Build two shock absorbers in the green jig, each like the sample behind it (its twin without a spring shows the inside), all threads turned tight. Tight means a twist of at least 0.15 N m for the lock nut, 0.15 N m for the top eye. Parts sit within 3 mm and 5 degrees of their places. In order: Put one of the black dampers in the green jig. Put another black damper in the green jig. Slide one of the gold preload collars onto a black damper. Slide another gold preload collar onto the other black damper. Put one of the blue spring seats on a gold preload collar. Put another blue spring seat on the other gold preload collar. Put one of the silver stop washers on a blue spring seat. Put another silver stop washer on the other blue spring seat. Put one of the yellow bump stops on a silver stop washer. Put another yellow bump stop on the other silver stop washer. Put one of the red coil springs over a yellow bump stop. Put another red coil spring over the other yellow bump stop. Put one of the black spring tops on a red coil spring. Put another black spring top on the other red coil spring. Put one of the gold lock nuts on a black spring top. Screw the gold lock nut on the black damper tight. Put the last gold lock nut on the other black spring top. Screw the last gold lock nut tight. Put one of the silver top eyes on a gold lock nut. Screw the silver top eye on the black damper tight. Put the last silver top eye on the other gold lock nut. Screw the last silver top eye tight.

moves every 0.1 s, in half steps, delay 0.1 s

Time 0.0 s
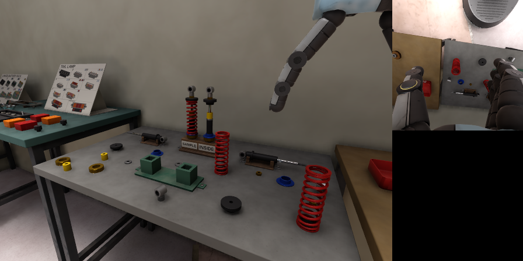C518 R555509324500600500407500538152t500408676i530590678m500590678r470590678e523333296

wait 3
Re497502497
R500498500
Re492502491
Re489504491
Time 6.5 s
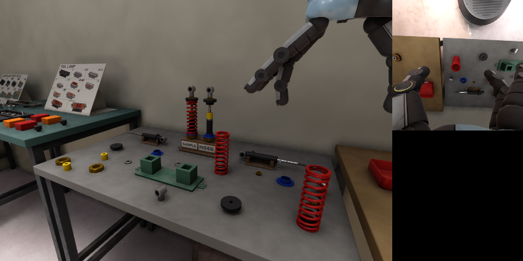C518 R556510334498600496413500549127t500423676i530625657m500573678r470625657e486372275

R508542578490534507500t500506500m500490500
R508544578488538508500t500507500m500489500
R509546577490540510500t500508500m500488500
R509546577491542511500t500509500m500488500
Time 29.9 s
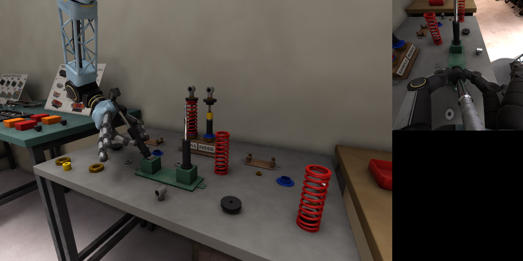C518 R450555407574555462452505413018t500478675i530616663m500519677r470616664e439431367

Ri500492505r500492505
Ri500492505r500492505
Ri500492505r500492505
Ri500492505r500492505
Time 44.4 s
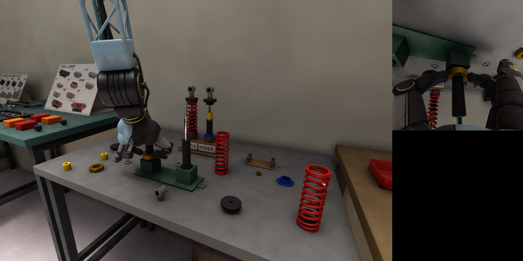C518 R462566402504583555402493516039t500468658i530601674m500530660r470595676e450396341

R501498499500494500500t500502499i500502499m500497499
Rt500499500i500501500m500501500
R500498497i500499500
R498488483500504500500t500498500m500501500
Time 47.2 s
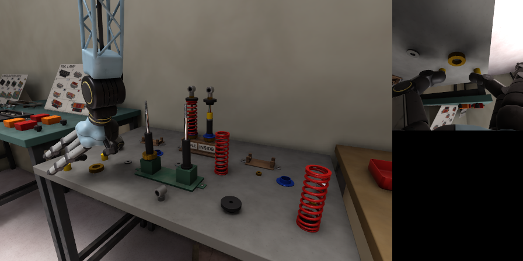C518 R414571407461584539424494435048t500463658i530624657m500534660r470625657e462405347

R501546501
R499538499
R500524500t500502500m500499500
R501512499t500505500m500495500
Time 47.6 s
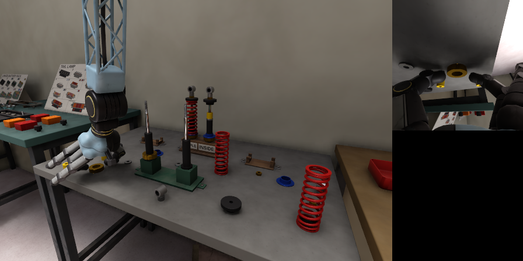C518 R414580408460584538424493435048t500463658i530624657m500534660r470625657e461412353

Rt500508500m500492500
R500500500t500510500
R500500500t500502499m500499499
Rt500503498i500498502m500495497r500498502
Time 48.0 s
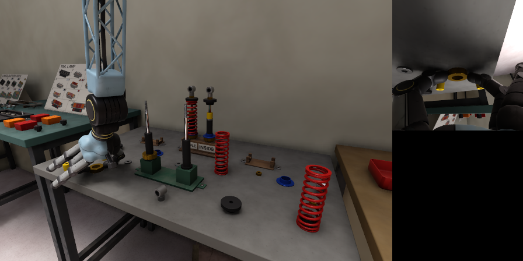C518 R414582408460584538424494435039t500468659i530624657m500531661r470625657e460413354

Rt500504497i500493506m500490496r500494505
Rt500506497m500488496r500493506
Ri500492506m500489496r500493506
Rt500507497i500492506r500492506
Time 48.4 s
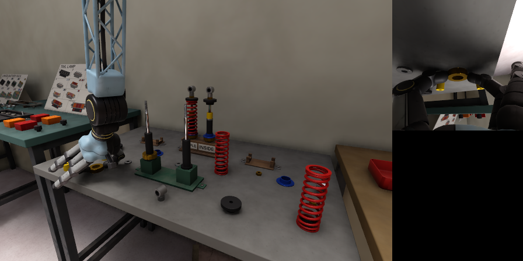C518 R414582408460584538424494435039t500468658i530619662m500530660r470619662e460413354

R500498500i500492506r500492506
R500496500i500492505r500492506
R500492500i500492505r500492505
R500490500i500492505r500495503
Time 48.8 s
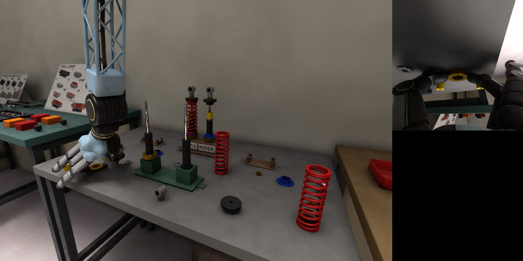C518 R414581408460584538424494435039t500468658i530609669m500530660r470610669e460413354

R500488500i500492505
R501484499i500492504r500496502
R506472494
R510456488500504500500r500495503
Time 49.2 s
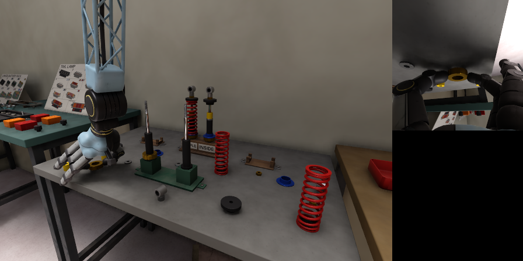C518 R414578407461584538424494435039t500468658i530599675m500530660r470604672e460411352

R525436474501510501500i500496501r500495502
R539420457500514500500
R555412448499516501500
R562410446499520501500r500496502
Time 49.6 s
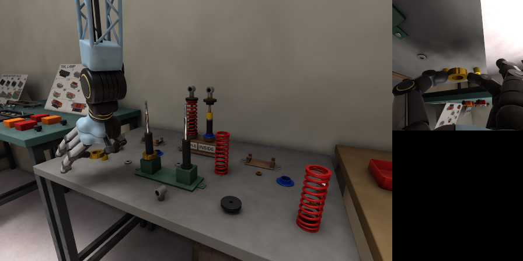C518 R421563401464583541419494441039t500468658i530594676m500530660r470598675e462399341

R569412451500522500500
R571412452500524500500e521428386
R576418455499524501500e517436384
R582422461499526501500e490440391
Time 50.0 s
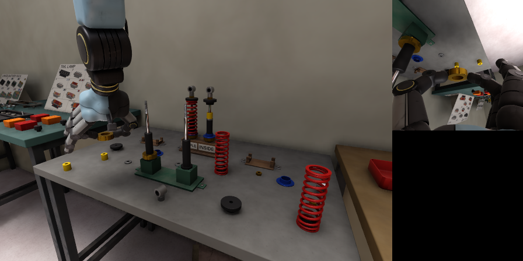C518 R436544390471583547410494456039t500468658i530594676m500530660r470595676e466382318

R583424468499526499500e463444400
R587424473499526499500e461450404
R594426477499526499500e473460410
R602432483500526500500e478470422
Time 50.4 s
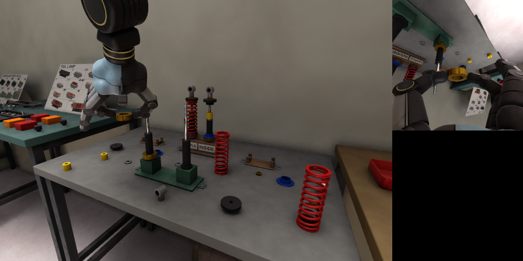C518 R455528383480583552404493474039t500468658i530594676m500530660r470595677e461369296

R606440493500524500500
R609448499497522500500
R610464508497520500500
R604482517499516499500
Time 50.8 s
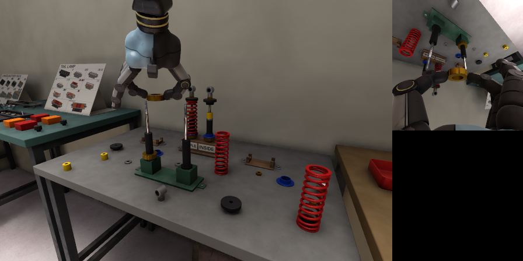C518 R478515382489583554401493491039t500468658i530594676m500530660r470595677e457365282

R579502519500512500500
R549514514501508499500
R522512509
R506504503
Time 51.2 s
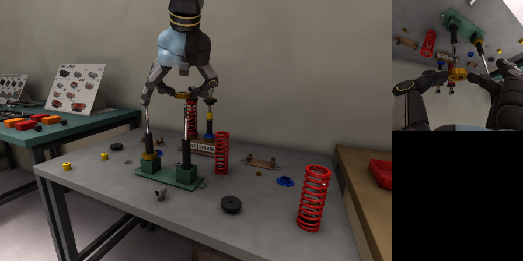C518 R493516385493583555400493499039t500468658i530594676m500530660r470595677e462366285

hold
hold
R501518504
R505540509
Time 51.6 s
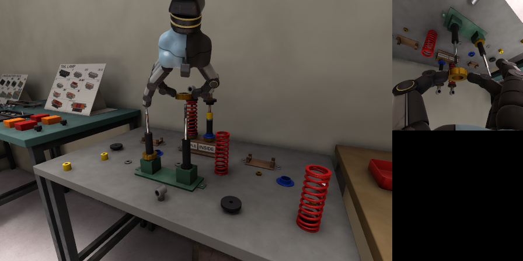C518 R493516385494583555400494499039t500468658i530594676m500530660r470595677e463367286

R505558509
R503568503
R500572500
R500574500
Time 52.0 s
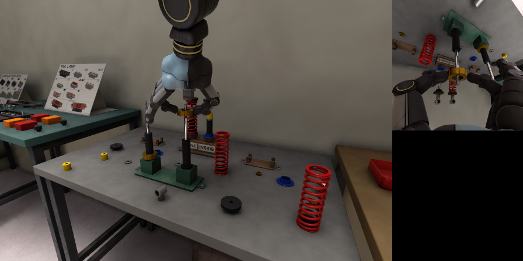C518 R494529386494584555400493499039t500468658i530594676m500530660r470595677e472372293

R500572500
R500558500
R500540500
R499528499
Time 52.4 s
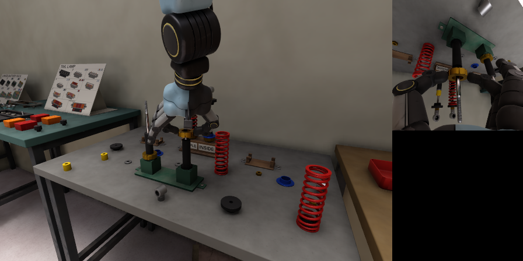C518 R494544387494584555400493499039t500468658i530594676m500530660r470595677e479379305

R500526500
R500542500
R500560500
R499574501
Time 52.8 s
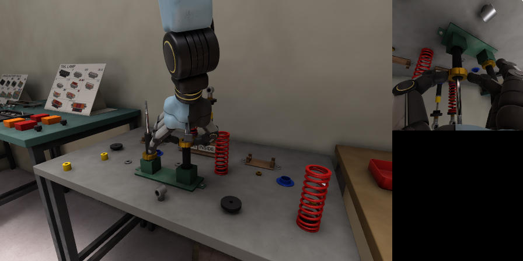C518 R494552386494584555400493499039t500468658i530594676m500530660r470595677e481384313

R500574500
R500556497
R499532499
R499512499
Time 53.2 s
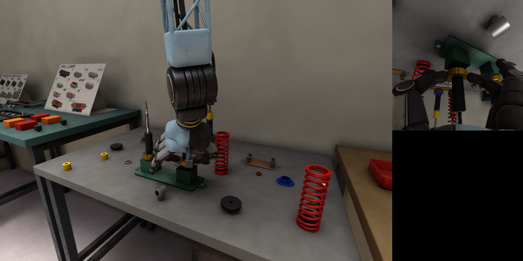C518 R494566386494584555400493499039t500467659i530594676m500530660r470595677e483394326

R500504500
hold
hold
R500498500500498500500t500506498m500493498
R500498500500496500500t500502499m500497499
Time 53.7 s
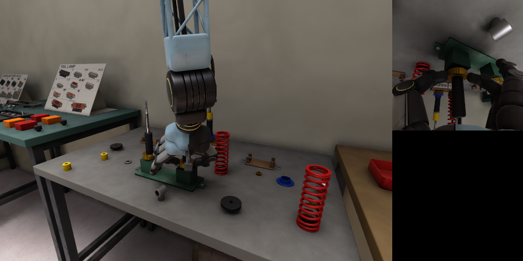C518 R494567387494584555400494499039t500467659i530594676m500530660r470595677e483396328

Rt500499500m500501500
R500498497
R502488484500502500500t500498500m500501500
R504478469500504500500t500498500m500502500
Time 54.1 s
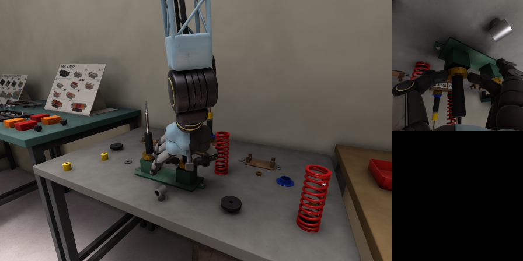C518 R494566386493584554400494497040t500467659i530594676m500530660r470595677e484396328

R504472460t500496500i500510495m500504500r500510495
R508474462i500516491r500517491
R521480467i500522488r500521487
R536484471499496501500t500499500i500516490r500519487
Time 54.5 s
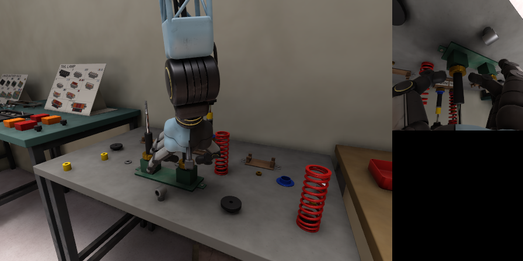C518 R495561379494584555400494499046t500464658i530602672m500534660r470603673e483391321

R561480483499494501500i500512492
R585474497500492500500i500508493m500499500r500509492
R593470505500490500500t500504499m500496500
R590470511500488500500t500505499m500495500r500503497e528500474
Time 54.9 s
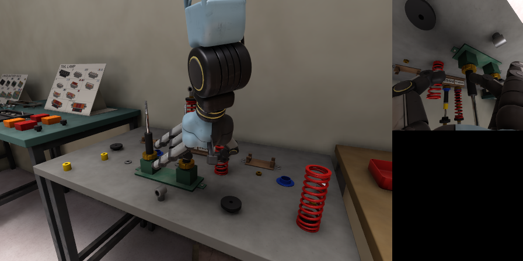C518 R507556375492584554400494495048t500463658i530619662m500534660r470622660e491388312

R590472514500488500500m500495500e500506508
R599474519500486500500t500503500e502514523
R613478523500486500500t500502500i500502498
R621490523500484500500t500505499i500499500m500493498r500496504
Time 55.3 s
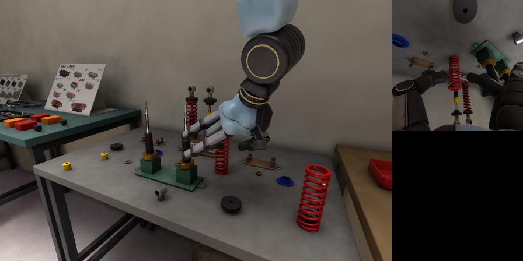C518 R527550379487584553401493486038t500467658i530623659m500529660r470625657e494390311

R621508523500484497500t500501500i500502498m500499500r500500501
R615532523500486497500t500503499i500501499m500494498r500497503
R607552520501486499500t500500501i500505496m500503501r500501499
R592570515501488499500i500505496
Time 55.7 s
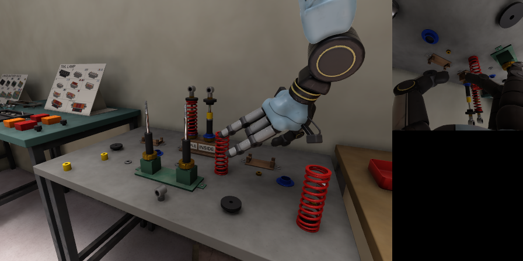C518 R553551383481584551404494474032t500470657i530620661m500526659r470623658e505401317

R570580510501490499500
R542568507501494499500r500503498
R523550503
R507524502
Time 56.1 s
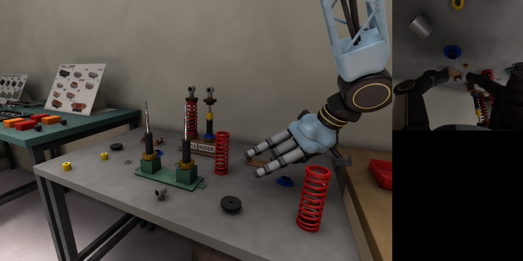C518 R569567386476584549406493466034t500470658i530623658m500528660r470623658e518419323

Rr500501499
R500500500501500499500
hold
hold
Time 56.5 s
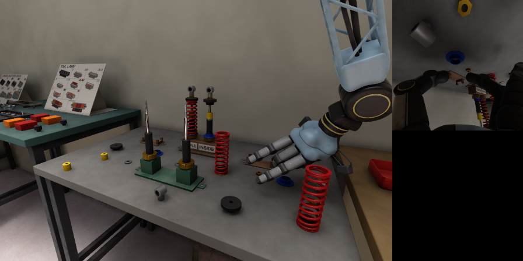C518 R570570386477584550406494466035t500470658i530623658m500528660r470625657e520422323

R500512503e507508496
R503524503
R504538502
R503542500
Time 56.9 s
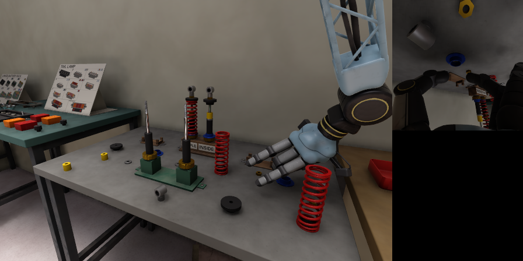C518 R570573386477584550406494465035t500470658i530623658m500528660r470625657e521424323

R500536500
R500522500t500502500m500498500
R500512500t500506500m500495500
R500506500t500505500m500492500
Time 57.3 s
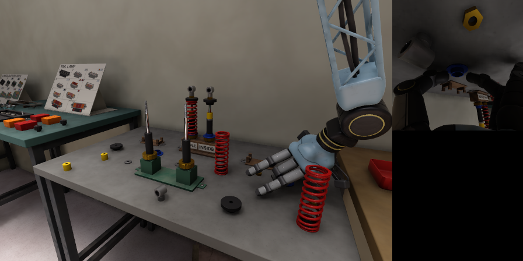C518 R571580387477584550406494466034t500470658i530623658m500528660r470625657e524429324

Rm500495500
Rt500503500m500495500
Rt500498499m500499499
Rt500502497i500499500m500494497r500497503
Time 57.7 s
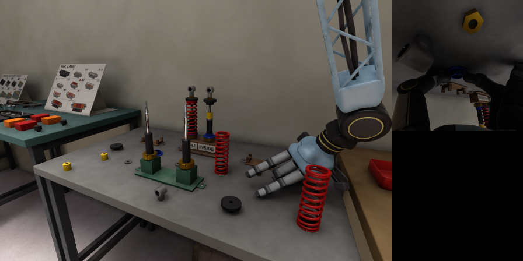C518 R571581387477584550406494466023t500475659i530623658m500521660r470625657e524430324

Rt500505496i500496503m500489494r500493506
Rt500508496i500493506m500486493r500493506
Ri500492506r500492506
R500500500t500510495i500492506m500485493r500492506
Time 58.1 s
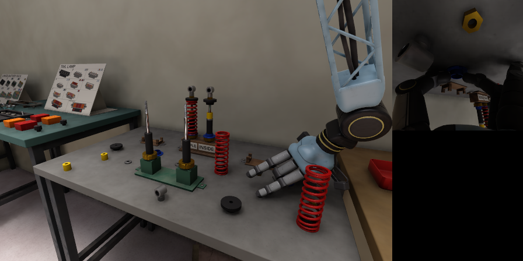C518 R570580387476584549406494466023t500474658i530618663m500520659r470619662e524430324

R500498500i500491506r500492506
R500494500t500511495m500485493r500492505
R500492500i500492506r500492505
R500490500i500492505r500492505
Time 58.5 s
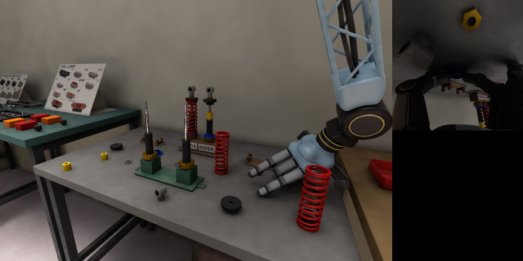C518 R570579387476584549406494466022t500474658i530612667m500520660r470609669e523429324

R500484500i500492505r500492505
R497472500i500496503r500493504
R492456500i500495503
R480432499500502500500i500497502
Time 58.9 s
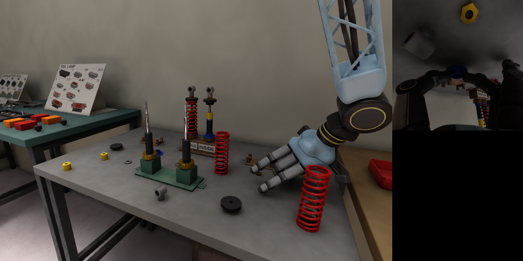C518 R570575387477584550406494466022t500474658i530606671m500520660r470600674e522426324

R466410499500504500500i500502499r500498501e455422482
R453398500500504500500e441410476
R443396501500504500500e431410477
R435400501499506501500e424412475
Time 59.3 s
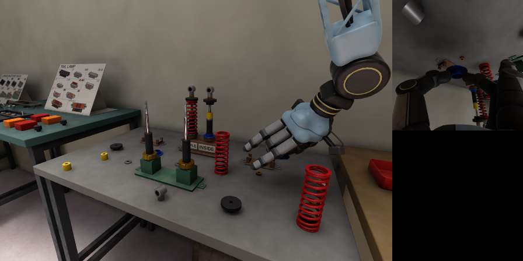C518 R562555386479584551405495469022t500474658i530604673m500520660r470598675e513411320

R429402501499506501500
R422408499500506500500
R415416501500506500500
R409424501499504501500
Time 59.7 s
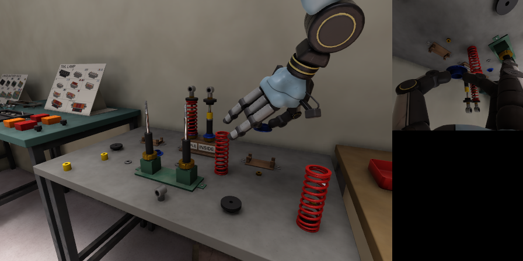C518 R546535386482584552404495474022t500474658i530606672m500520660r470598675e496392313

R404430500499504501500
R398440500499506501500
R392448500499506501500
R388458501500504500500
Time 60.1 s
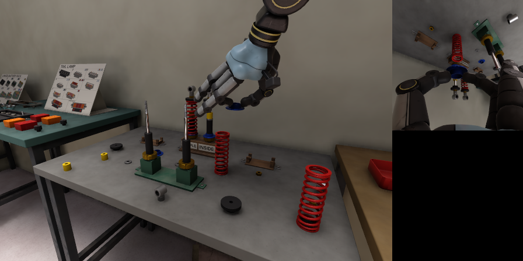C518 R525521386484584552402495478022t500474658i530606672m500520660r470598675e477378305

R388466501500504500500
R392476500
R402486499499502501500
R431500500
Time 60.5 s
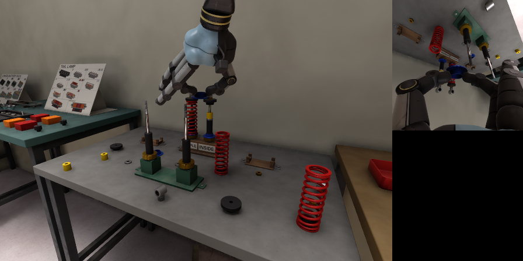C518 R501514386486584553402495481022t500474658i530606672m500520660r470598675e462369295

R459508500
R483508500501500501500
hold
hold
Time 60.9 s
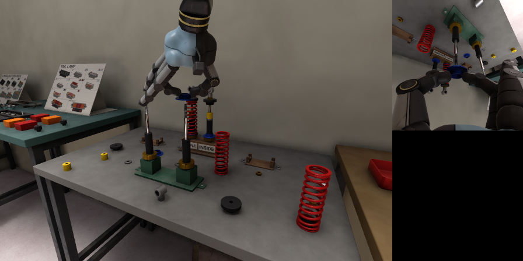C518 R493515386486584553402495482022t500475658i530606672m500520660r470598675e458368292

R501500501
hold
hold
R501512501497500500500
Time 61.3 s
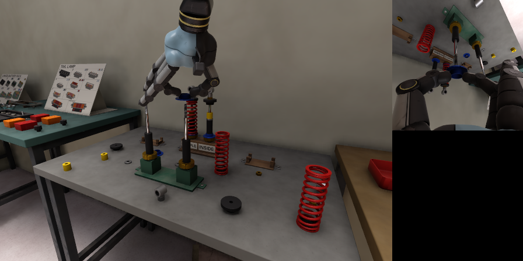C518 R493515386486584553402495482022t500475658i530606672m500520660r470598675e458368292

R503528503496500498500
R503552503496500498500
R501568501e539526543
R501574501499500499500e546530545
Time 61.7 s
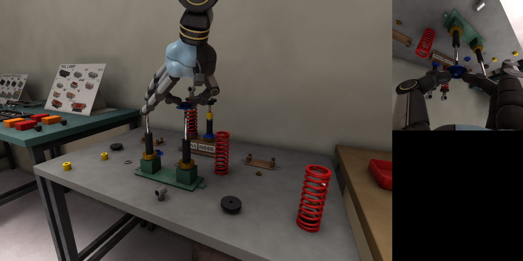C518 R493523387486585551402495482022t500475658i530606672m500520660r470598675e461370297

R500570500
R499554499
R499536499
R501518499
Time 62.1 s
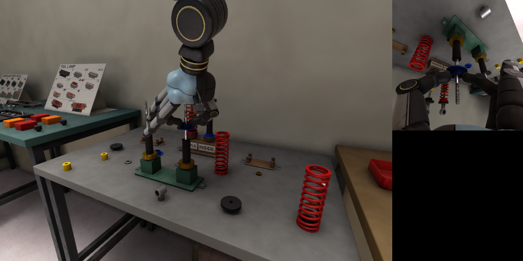C518 R494537387487585550402495482022t500475658i530606672m500520660r470598675e469376306

hold
hold
hold
R499510499
R499520499
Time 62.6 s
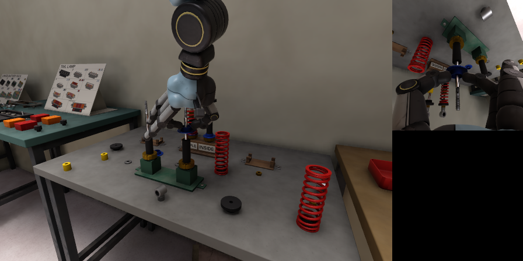C518 R494538387487585550402496482022t500475658i530606672m500520660r470598675e471377308

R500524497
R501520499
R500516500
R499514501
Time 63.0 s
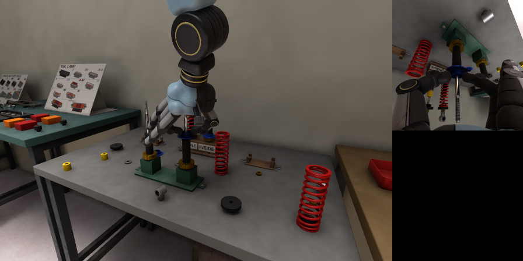C518 R494543386487585550402496482022t500475658i530606672m500520660r470598675e473380311

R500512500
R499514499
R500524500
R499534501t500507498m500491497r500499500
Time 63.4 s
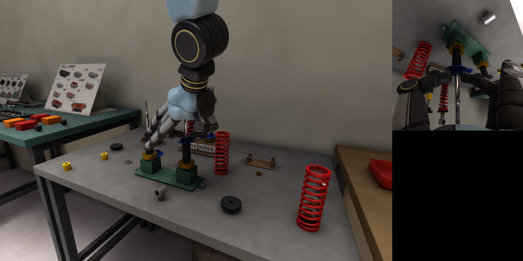C518 R494546387487585550402496482010t500479656i530606672m500512656r470598675e475382313

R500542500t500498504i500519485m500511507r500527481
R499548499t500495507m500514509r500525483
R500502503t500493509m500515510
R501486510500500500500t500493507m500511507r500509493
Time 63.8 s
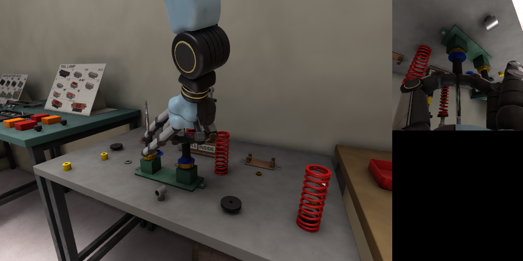C518 R494552385487585551402496482004t500484654i530618663m500512656r470616664e477385318

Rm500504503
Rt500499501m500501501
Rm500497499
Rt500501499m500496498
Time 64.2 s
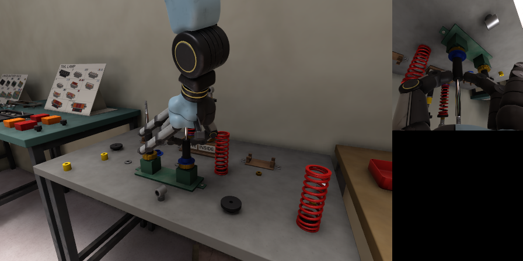C518 R494550387487585550402496482021t500478660i530623659m500522663r470625656e477384316

R500498497500498500500t500498498m500500498
R500500500500496500500t500493498m500505498
R500498500500496500500t500490498m500510498
Rt500493499m500507499
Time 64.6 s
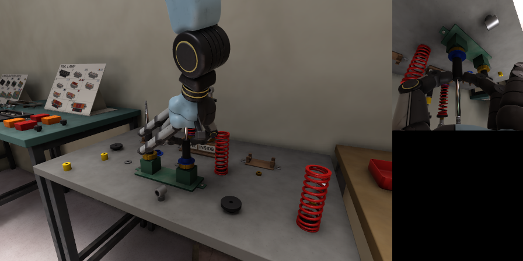C518 R494550386487585550402496481022t500476658i530623659m500522660r470625657e477384316

R503494492m500504500
R506482478500504500500t500499500
R508472465500506500500
R508468462
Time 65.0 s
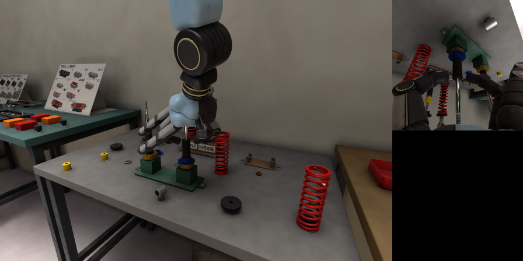C518 R495548384487585550402496481035t500470657i530623659m500528660r470625657e476383314

R508462473500502500500
R503450492500504500500
R496428507500508500500
R488406517500512500500
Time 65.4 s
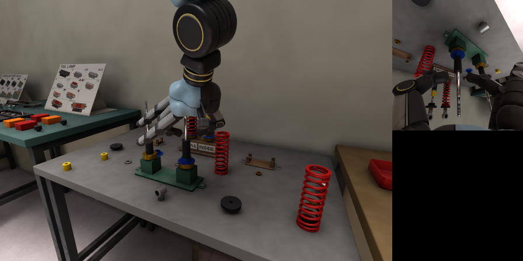C518 R496540379488585551401496484035t500469657i530623659m500528660r470625657e472376305

R484400529500516500500
R479408539500516500500
R476420550499516501500
R473432562500516500500
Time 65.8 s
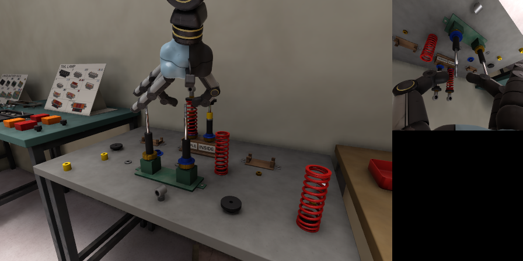C518 R493519385494585552400496494035t500469657i530623659m500528660r470625657e458368292

R466442571500516500500
R466462574500516500500
R464480573500516500500
R464492573503516500500
